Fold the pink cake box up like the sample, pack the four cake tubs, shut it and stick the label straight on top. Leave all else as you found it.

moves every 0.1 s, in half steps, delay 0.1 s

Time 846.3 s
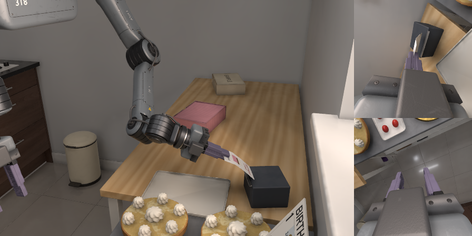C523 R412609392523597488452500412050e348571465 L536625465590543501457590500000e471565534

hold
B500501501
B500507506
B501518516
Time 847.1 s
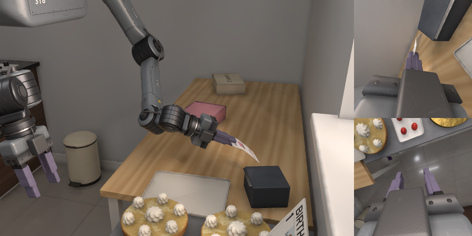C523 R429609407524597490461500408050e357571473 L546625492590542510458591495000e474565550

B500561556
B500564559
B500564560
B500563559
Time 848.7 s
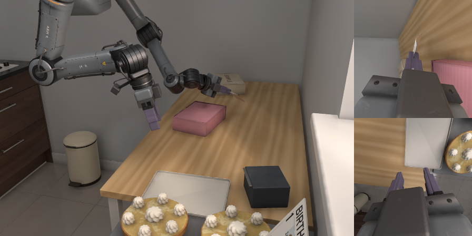C523 R483609487526597500500500400050e392571522 L558625611579542544463591480000e468565641

R514500539500496496460 L482500499500516500500
R528500579502490494460 L464500498500530500500
R531502596502488492460 L454502503500536500500
R535498592502488492500 L456500494500536500500
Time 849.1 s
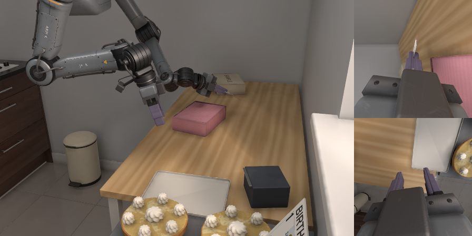C523 R487609498529596502504501400050e390571520 L553625611585542532460591485000e466565649

R535496592504488492500 L456498492500536500500
R535498592503488490462 L456500494500536500500
R535498596501488490500 L456500498500536500500
R535496594502488492500 L456500496500536500500e490468569
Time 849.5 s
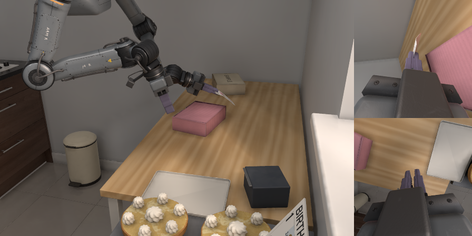C523 R495609518535594506513501401010e390571510 L543625610590542508458591496000e461562667

R535496590502488492500 L456500492500536500500
R533498596504488492500 L456498496500536500500
R531498594504488492500 L452500497500536500500
R533496594504488492500 L452500497500536500500
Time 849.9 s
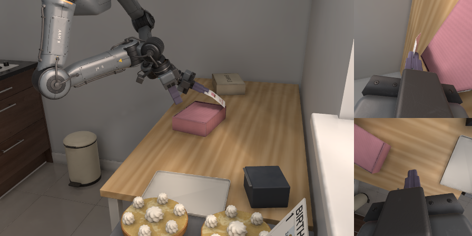C523 R502609539540591510522501402000e404574494 L533624609589543483458590508000e458555681

R535498592502488492500e566514526 L454500497500536500500
R533502592502488492500e549514547 L456500498500534500500
R529520585504490492500e510512570 L464500498500526500500
R526540573502490494500e480508581 L474500497498518500500
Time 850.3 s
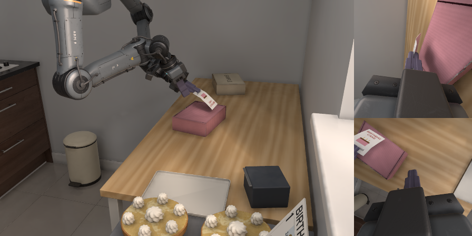C523 R511611561545588515531500405000e419577502 L522624608581543460462590519000e456546692

R519558559502492496500 L486500497498510500500
R515568545502494496500 L496500500500504500500
R505564524
R502550506
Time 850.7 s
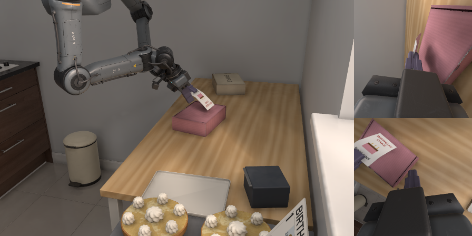C523 R514623571546587518535500406000e414577515 L520625608579543456463590521000e455545693

R500528498
hold
R500502498
hold
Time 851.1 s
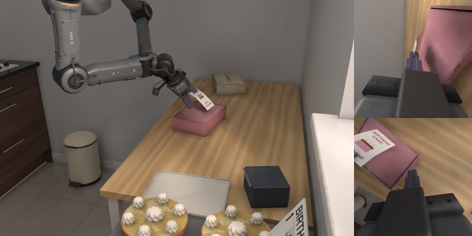C523 R514627571547587518535500406000e412577518 L520625608579543456463590521000e455545694

hold
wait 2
R500500498 L502498498
hold
hold
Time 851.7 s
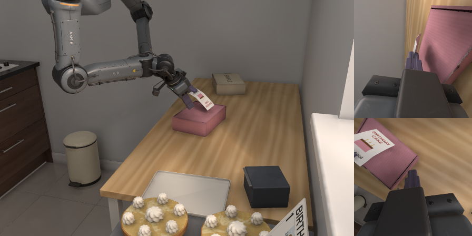C523 R514628571546587518535500406000e412577518 L520624608579543456463590520000e455545693

hold
Re507502484
R500498500e522504457
Re535504440
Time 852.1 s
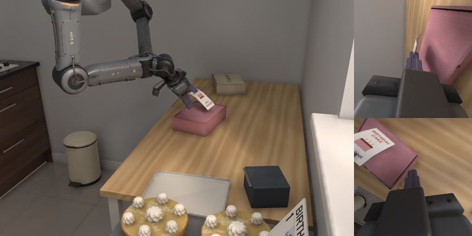C523 R514628571546587518535500406000e412577516 L520624608579543456463590521000e455545693

Re539502438
Re539500442
Re539496446
R504502504e540494456 L500502500
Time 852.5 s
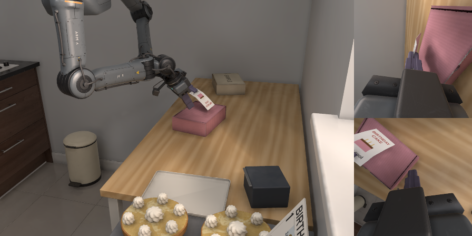C523 R514627571547587517535500406000e421577503 L520624608579543456463590520000e455545693

R520508527e544498498 L502516500
R535512552 L504530500
R544512568 L506532500500502498500
R546514568 L504534500
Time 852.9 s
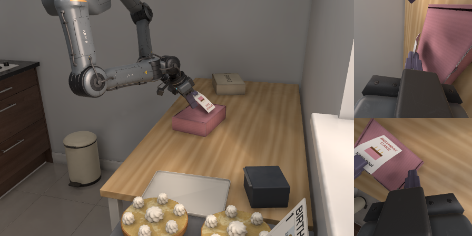C523 R521630580547587518535500406000e433577505 L521630608579542456463591521000e456548691

R544514564 L494534502
R544514564500500498500 L484534509e497514488
R544514564 L481536511
R541516560 L485536511
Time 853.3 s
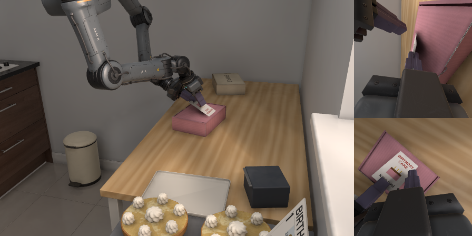C523 R529633593547586517535500406000e441576516 L519636609579542455464591521000e455551688

R531524546e538482544 L488534507
R520532531 L492526504
R511538513 L496516502
R502542506
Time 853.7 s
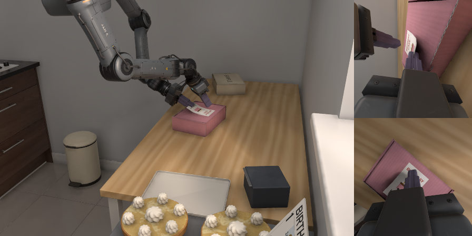C523 R536640602547586517535500406000e450572528 L517643610579542455464591521000e453554685

R500532500
R500518500
R500508500e506498496
L498500500500500500514
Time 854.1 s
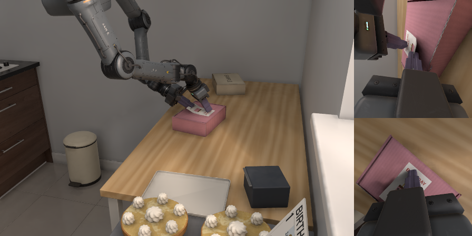C523 R536644602547586518535500406000e451571529 L517643610579542455464591521000e453554685

hold
hold
hold
hold
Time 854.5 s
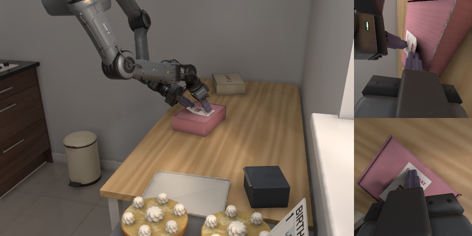C523 R536644602547586517535500406000e451571529 L517643610579542455464591521014e453554685

hold
hold
hold
L488494507
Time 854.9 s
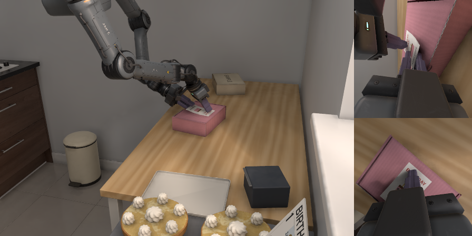C523 R536644602547586518535500406000e451571529 L517643610579542455464591521014e453554685

L477486515502500502500
L471484520
L471482522500500500510
L464480534
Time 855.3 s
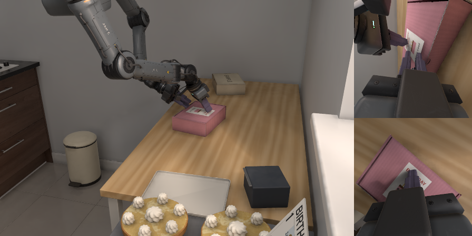C523 R536644602547586518535500406000e451571529 L512640613579543456463590521014e451552689

R498504498 L459476548500500500523
R492494502 L457474556
R484484507 L457472558500500500533e478462539
R471488516 L453472561e478460539
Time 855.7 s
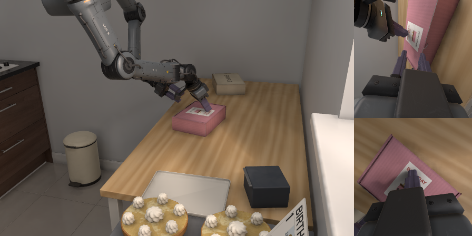C523 R535643603547586517535500406000e451571529 L503635624579543456463590521038e446546697

R463500520 L459474558e476462535
R469510518 L474484535
R484512509 L493494510
R498512500
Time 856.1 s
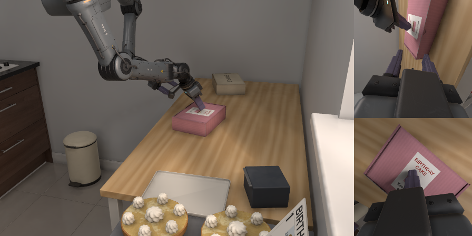C523 R528644606547586518535500406000e448572529 L495630634579543456463590521050e442538704

R498508500
R492492504
R484482509
R469488518
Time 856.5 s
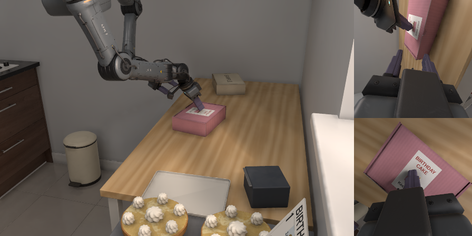C523 R527643607547586518535500406000e448572529 L496630633579543456463590521050e442538704

R455502526
R463510522
R482514509e504498498
R498512500e512498493
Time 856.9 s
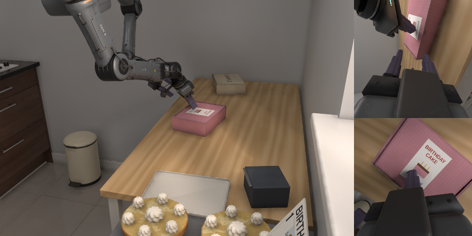C523 R519644611547586518535500406000e445573530 L496630634579543456463590521050e442538704

R502508498e510498495
R500504502
R498498502
R498478498
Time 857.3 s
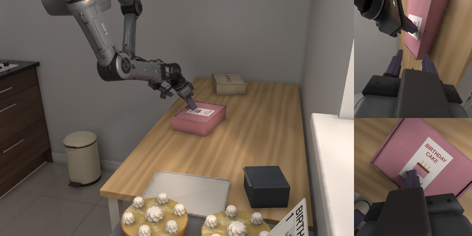C523 R519645611547586517535500406000e447572529 L496630633579543456463590521050e442538704

R496454492500498500516
R484448473 L500500500
R473454451500500500533
R467460438
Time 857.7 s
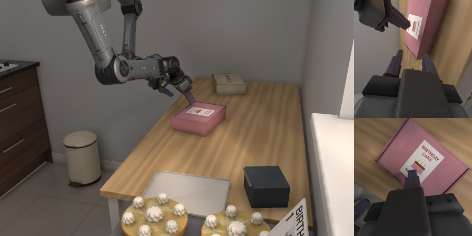C523 R517636607547586518536500407000e446574524 L496630634579543456463590521050e442538704

R462462432500500500540
R462462432500500500535
R465466438
R480480461
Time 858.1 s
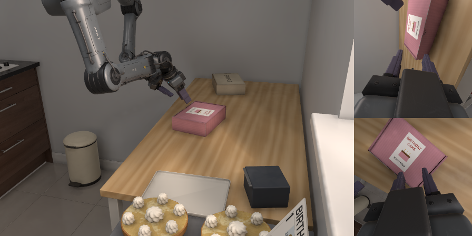C523 R509627593547586518536500407050e441576507 L496630633579543456463590521050e442538704

R493494486
hold
hold
hold
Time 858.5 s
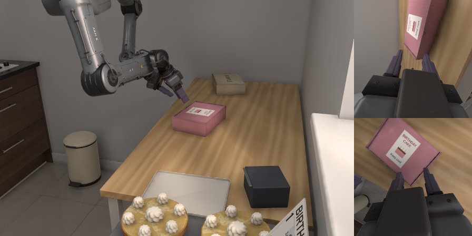C523 R507625589547586518536500407050e440575501 L496630634579543456463590521050e442538704

hold
hold
hold
hold
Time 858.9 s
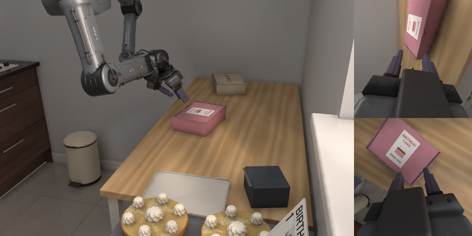C523 R507625589547586518536500407050e440575501 L496630633579543456463590521050e442538704

hold
hold
hold
hold
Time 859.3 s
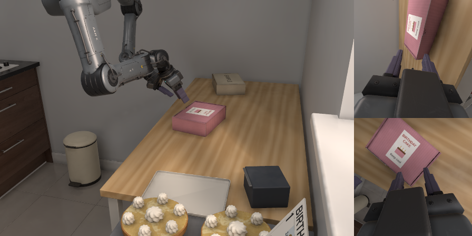C523 R507625589547586518536500407050e440575501 L496630633579543456463590521050e442538704

done
